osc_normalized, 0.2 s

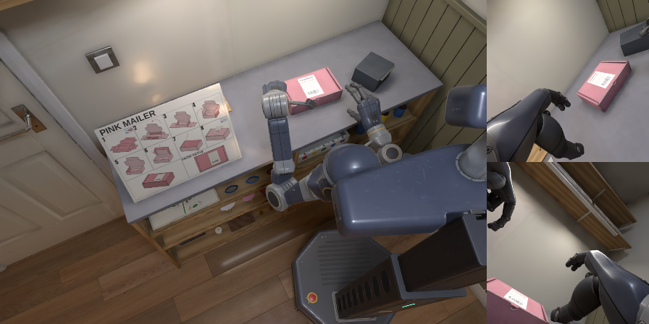R 483 71 1001, 88 29 -38, 36 13 92, 83, tips 15 -3 124, 24 95 126, 6 96 125, -10 40 66, -21 39 59. L 468 323 1024, 18 -2 -98, -98 12 -18, 73, tips 15 -2 125, 23 -90 126, 6 -91 125, -10 -40 66, -22 -39 60. Base. Camera -254 442 1961, 47 1 -88, -5 -100 -4

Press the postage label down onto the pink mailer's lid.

done
